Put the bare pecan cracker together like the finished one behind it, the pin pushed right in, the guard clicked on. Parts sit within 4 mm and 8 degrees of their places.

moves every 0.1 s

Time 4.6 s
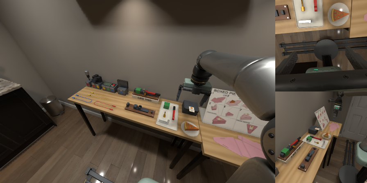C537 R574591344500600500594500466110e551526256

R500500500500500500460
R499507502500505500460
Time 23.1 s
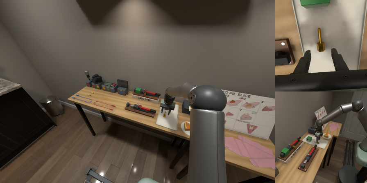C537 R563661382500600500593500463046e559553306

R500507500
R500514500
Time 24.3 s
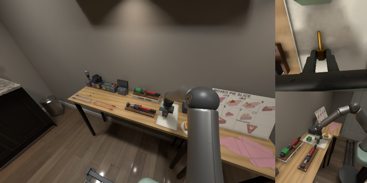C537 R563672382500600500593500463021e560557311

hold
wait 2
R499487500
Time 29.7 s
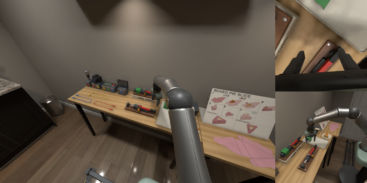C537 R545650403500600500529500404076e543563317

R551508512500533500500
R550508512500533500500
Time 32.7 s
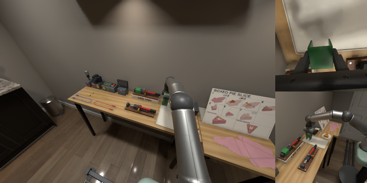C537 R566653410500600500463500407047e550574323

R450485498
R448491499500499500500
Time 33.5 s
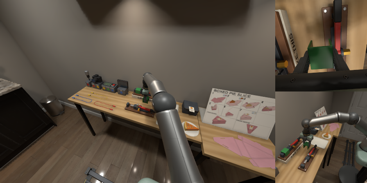C537 R519645409500600500465500406047e529571320

R447493499
R446493499
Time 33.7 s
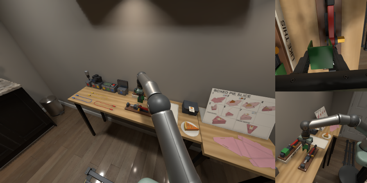C537 R507643409499600500465500406047e524574320

R449497499500499500500
R458511499
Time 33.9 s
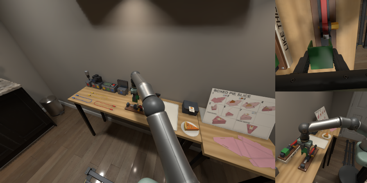C537 R495642408500600500465500406047e519578321

R470524499
R485526500
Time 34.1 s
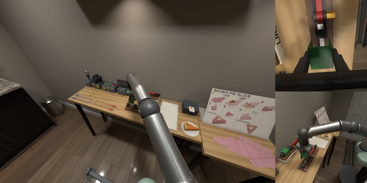C537 R488647408500600500466500406047e515583322

R495519500500500500500
R500510500
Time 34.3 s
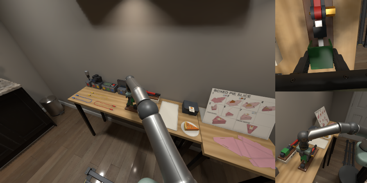C537 R487652408500600500466500406047e514584322

hold
hold
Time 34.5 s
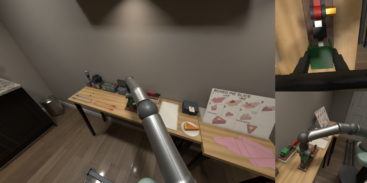C537 R487653408500600500466500406047e514585322

hold
R500509500
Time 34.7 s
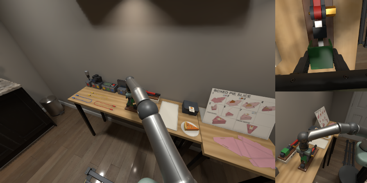C537 R487653408500600500466500406047e514585322

R500518500
R499523500
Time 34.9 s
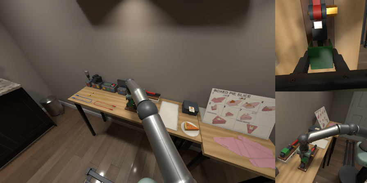C537 R487658408500600500466500406047e514586322

R500522500
R500520499
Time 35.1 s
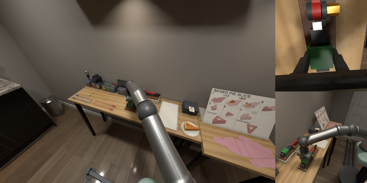C537 R487662408500600500466500406047e514587323

R500516500
R500516500
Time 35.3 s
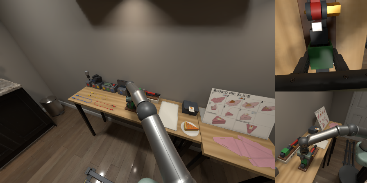C537 R487663408500600501466500406047e513588324

R500520500
R500521500
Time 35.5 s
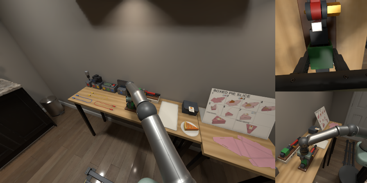C537 R487664409500600501466500406047e513588324

hold
hold
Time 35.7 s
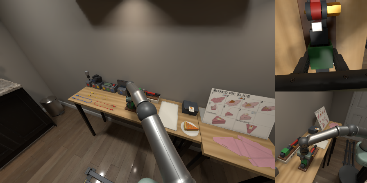C537 R487664409500600501466500406047e513588324

R500514500
R500508500
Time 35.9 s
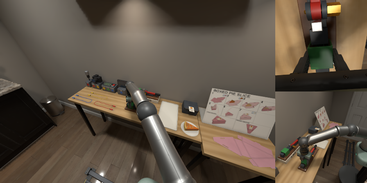C537 R487664408500600500466500406047e513588324

R500503500
R500499500
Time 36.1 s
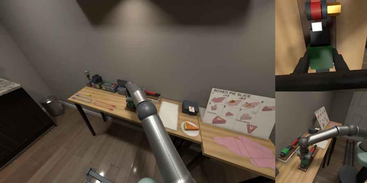C537 R487663408500600500466500406047e513587323

R500498500
hold
hold
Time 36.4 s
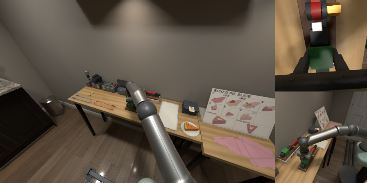C537 R487663408500600500466500406047e514587323

R500498500500500500529
hold
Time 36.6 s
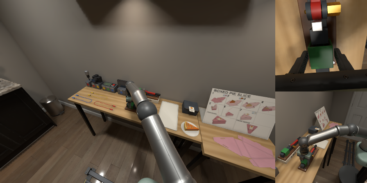C537 R487663408500600501466501406073e514587323

hold
hold
hold
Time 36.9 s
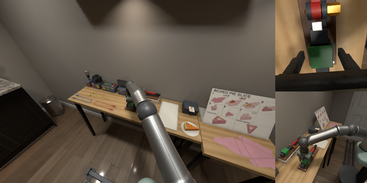C537 R487663408500600500466500406076e514587323

hold
R500488500
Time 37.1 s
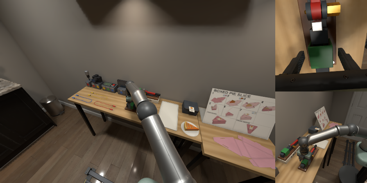C537 R487662408500600500466500406076e514587323

R501473499
R503459496
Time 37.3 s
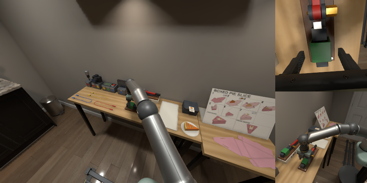C537 R487657408500600500466500406076e514585322

R505452492
R508452486
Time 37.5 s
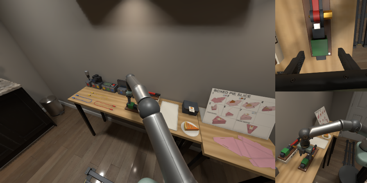C537 R489644405500600501466500406076e515579320

R510458482
R508470485
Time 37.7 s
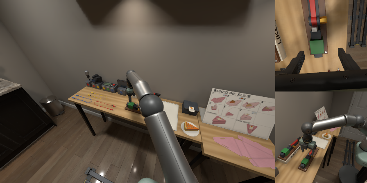C537 R491635401500600501466501406076e516571316

R505481490
R503492495
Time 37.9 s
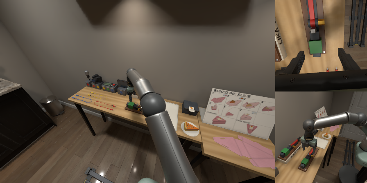C537 R492632400500600501466500406076e517567313

hold
hold
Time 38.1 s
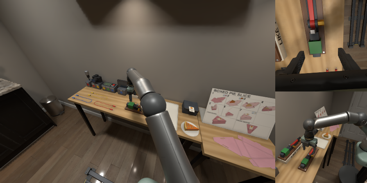C537 R492632399500600500466500406076e517566312

hold
R500500500
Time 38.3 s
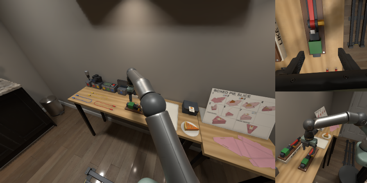C537 R492632399500600500466500406076e517566313

hold
hold
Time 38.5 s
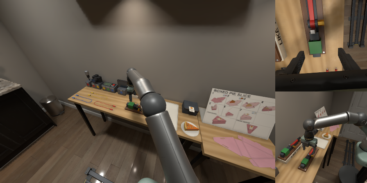C537 R492632399500600500466500406076e517566313

hold
hold
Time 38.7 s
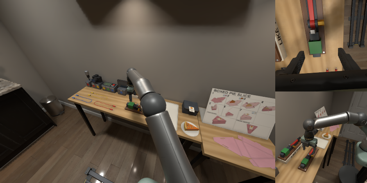C537 R492632399500600500466500406076e517566313

done
